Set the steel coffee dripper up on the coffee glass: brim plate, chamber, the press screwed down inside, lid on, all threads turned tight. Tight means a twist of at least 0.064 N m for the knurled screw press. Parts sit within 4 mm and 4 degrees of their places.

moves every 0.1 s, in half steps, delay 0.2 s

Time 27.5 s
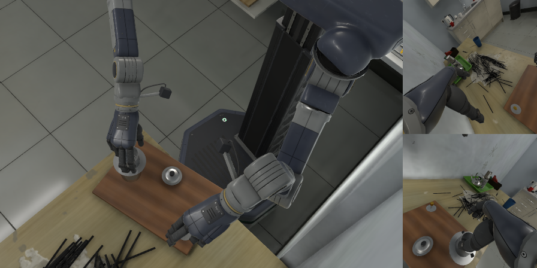C563 R483793379515597479478483404074t515502625i524591626m506591626r490541566l478540559e462736492 L519750320493600502587505549096t515512623i523394624m506394625r490460566l478461560e573768352

R564542436506468513500e517496398
R563542436506468513500e525492397
R561542437506468513500e536502400
R561542437505468511500e546514407
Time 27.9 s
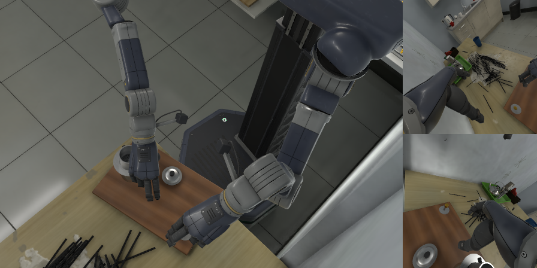C563 R498805362509599489507488401074t515502625i524591626m506591626r490540566l479539560e465735464 L519750320493600502587505549096t515512623i523394624m506394625r490460566l478461560e573768352

R563542436507468510500
R559540438507468510500
R555538444507470510500
R542530458505478506500
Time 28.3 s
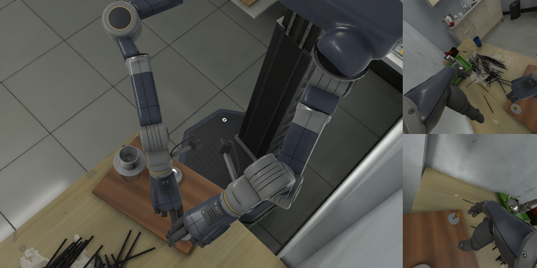C563 R510813349504600496530495405074t515502625i524591626m506591626r490540566l479539560e474738448 L519750320493600502587505549096t515512623i523394624m506394625r490460566l478461560e573768352

R529520473502484504500
R514510489
R504500498499498503500
hold
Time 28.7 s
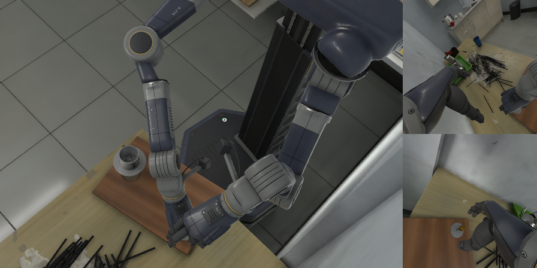C563 R518820340500600500544500410074t515502625i524591626m506591626r490540566l479539560e488745435 L519750320493600502587505549096t515512623i523394624m506394625r490460566l478461560e573768352

R500498504500500500500
hold
R499500503t500503500i500497500m500496500
R500512504t500511500i500489500m500488500
R501526506t500511500i500489500
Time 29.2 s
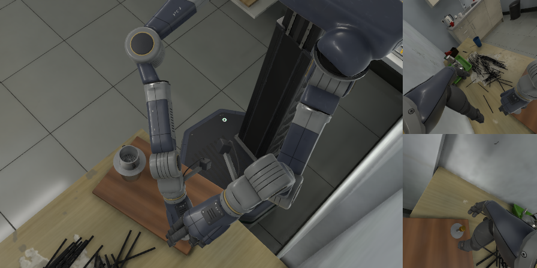C563 R518820340500600500545500411074t515502625i524591626m506591626r490540566l479539560e488745434 L519750320493600502587505549096t515512623i523394624m506394625r490460566l478461560e573768352

R501530506t500511500i500489500m500488500
R500522504t500510500i500488500m500487500
R502512504t500509500i500488500m500494500
Rt500509500i500494500m500494500
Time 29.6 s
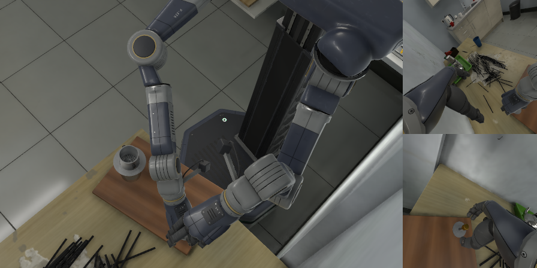C563 R518825340500600500545500411051t515513625i524580626m506579626r490540566l479539560e490748435 L519750320493600502587505549096t515512623i523394624m506394625r490460566l478461560e573768352

Rt500501499i500498499m500497499
Rt500510498i499494499m500491498r500500498l500501498
Rt500501500i500498500m500498500r500500499l500501500
Rt500511498i499495499m500496498r500500498l500500499
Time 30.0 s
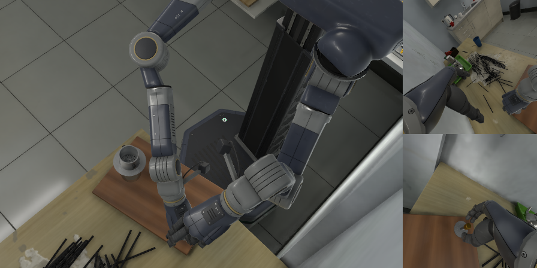C563 R518826340500600500545500411032t516523625i524570625m506570626r490540566l479539560e491749434 L519750320493600502587505549096t515512623i523394624m506394625r490460566l478461560e573768352

Rt499499501i500502501m500503501r500500501l500500501
R500496504i500502500e499494498
Re499494498
R499496503t500498500
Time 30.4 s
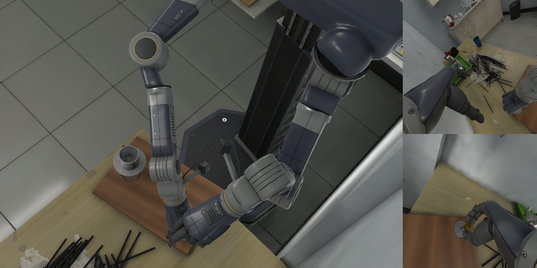C563 R518826340500600500545500410021t515530623i523565625m506565624r490540565l479539559e491749435 L519750320493600502587505549096t515512623i523394624m506394625r490460566l478461560e573768352

hold
hold
Rt500505500i500496500m500494499
hold
Rm500495500
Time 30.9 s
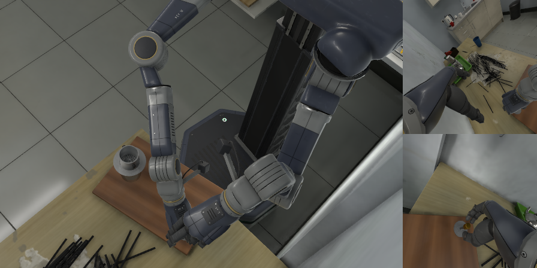C563 R518826340500600500545500410027t515526624i523568625m506568626r490540566l479539560e491748434 L519750320493600502587505549096t515512623i523394624m506394625r490460566l478461560e573767352

Rt500504500i500496500m500496500
Rt500504500i500496500m500496500
Rt500504500i500496500m500495500
Rt500504500i500496500m500496500
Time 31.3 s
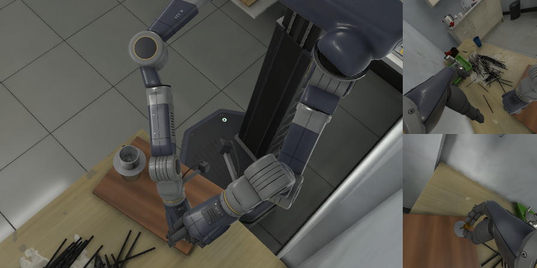C563 R518826340500600500545500410015t515532624i523563625m506561625r490540566l479539560e491748434 L519750320493600502587505549096t515512623i523394624m506394625r490460566l478461560e573767352

Rt500502500i500496500m500501500
R502498504t500499500i500496500m500501500
Rt500504499i500499500m500497499
Rt501510497i499498499m500494498r500500497l500500498
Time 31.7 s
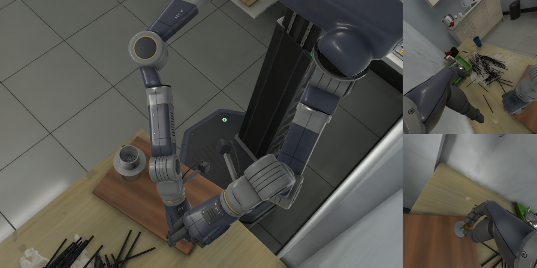C563 R518826340500600500545500410010t515534625i524559626m506559625r490540566l479539560e491748434 L519750320493600502587505549096t515512623i523394624m506394625r490460566l478461560e573767352

Rt501510497m500495498
R500488504t501510497i499497498l501500497
R500470504498496501500i499496498m500495498r500500497
R496454506498488501500l501501498
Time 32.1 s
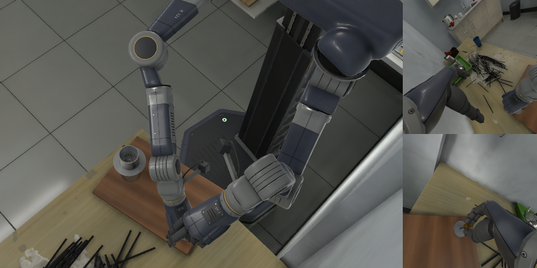C563 R518825341500600500545500410008t515535624i523559625m506558625r490540563l479539557e490748435 L519750320493600502587505549096t515512623i523394624m506394625r490460566l478461560e573767352

R490444516496478502500t501510497r500500497l500500498
R477442531496470502500i500495499r500500497l500500498
R465448546496466502500t501511497m500494498l500500498e457484536
R455450555495464503500t501512496i499494498m499493497r499500497l500501498e454482542
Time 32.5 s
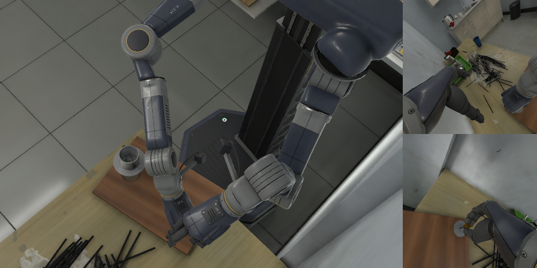C563 R516816343498600498555499417008t515535624i523559625m506558625r491540561l479540555e486745437 L519750320493600502587505549096t515512623i523394624m506394625r490460566l478461560e573767352

R453452558495464504500t501513496l500501498
R453452558497464504500r500501498l500501498 L497504508503500501500
R454454560497464504500i499494498m500493497 L492516520509500505500
R452454561496464506500l500501499 L481530534518500509500
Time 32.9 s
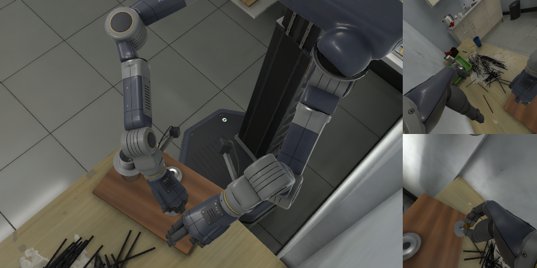C563 R506805354496600494576499435007t515536624i523559625m506558625r490540558l478541553e476741446 L519750320493600503587505549096t515512623i523394624m506394625r490460566l478461560e573768352

R452454561498464505500r499501499l500501499e475476530 L473542544525500515500
R453452558498462505500 L469550551528502516500
R453454558499464507500 L466554554530502516500
R454454560499464507500r500502499 L466556554533500517500
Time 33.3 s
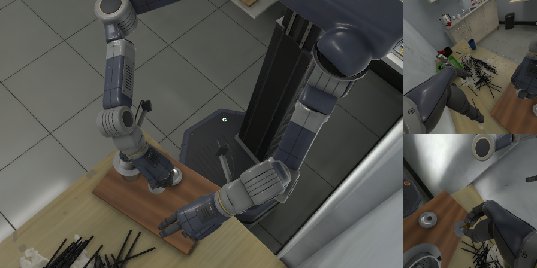C563 R494793368494599489592501461007t516536624i524559625m506558625r490542556l478542551e468737457 L512759330484597521587504549096t515512623i523394624m506394625r490460566l478461560e574775360

R454452560499464507500e484474526 L466556554531500518500
R453456558499464507500e484468523 L468556553530500516500
R455462555499464507500e488472521 L468556553530500516500
R464482544499466507500e494482510 L466558554530500516500
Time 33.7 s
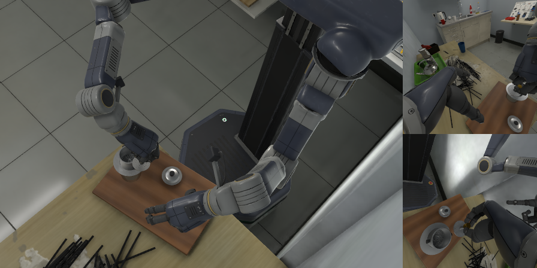C563 R485785380492599486599506484007t516536624i524559625m506558625r490543555l478542551e465733463 L505770341474587541587503549096t515512623i523394624m506394625r490460566l478461560e576782370

R476508529499470507500 L467558556531500518500
R488524517501476506500 L468558553533500517500
R499528507501484506500 L468558553532500516500
R503520501500490504500 L466558554530500516500
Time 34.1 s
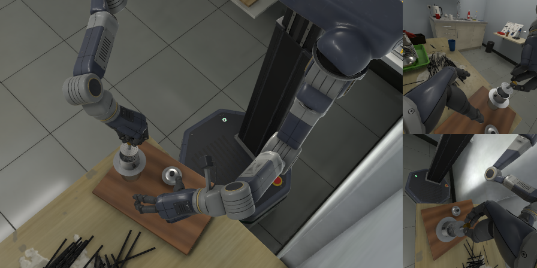C563 R478784388490598482599512511007t516536624i524559625m506558625r490543555l478542551e463729466 L496784355463568563587502550096t515512623i523394624m506394625r490460566l478461560e583790386

R503508501 L467558556531500518500
L468558553530500516500
L467556551528500516500
Rt500512496 L473546544525500515500
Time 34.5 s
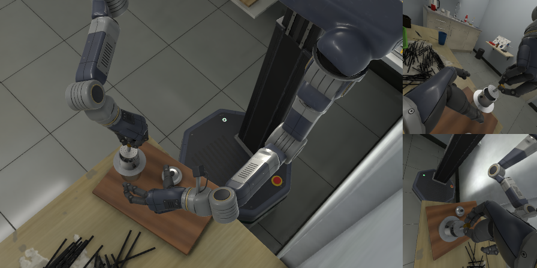C563 R478787388489598482598513515007t516536624i524559625m506558625r490543555l478542551e464730465 L489795366457549576587501549096t515512623i523394624m506394625r490460566l478461560e587792392

L481534534519500511500
L490520520510500506500
hold
hold
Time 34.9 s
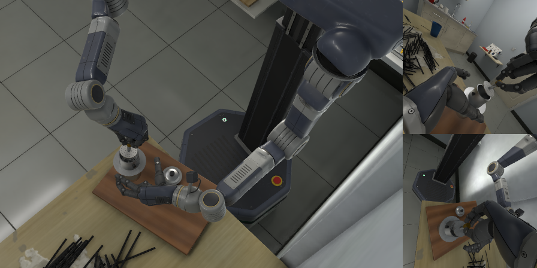C563 R478787388489598482598513515007t515536624i524559625m506558625r490543555l478542551e464730465 L483804375453531583587500549096t515512623i523394624m506394625r490460566l478461560e589792396

hold
R501500502
hold
L501498502
L502496504
hold
